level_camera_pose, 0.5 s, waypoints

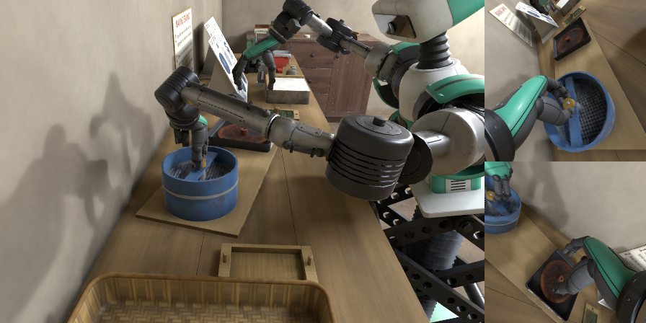R 42 274 963, 1 100 0, -100 1 2, 70, tips 15 4 124, 23 89 125, 7 89 125, -10 40 66, -21 39 59. L -91 371 687, 0 100 0, -2 0 -100, 17, tips 19 -31 124, 24 -65 126, 5 -60 123, -10 -43 56, -22 -42 51. Base. Camera 486, 1 48 88, 100 -2 0
R511568491501600500400501502070t500500500i500500500m500500500r500500500l500500500 L477593422500600500498500400017t500500500i500500500m500500500r500500500l500500500 B500500500

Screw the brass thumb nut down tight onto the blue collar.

L477593422500600500486500401001t494476491i498516494m501506498l501500500
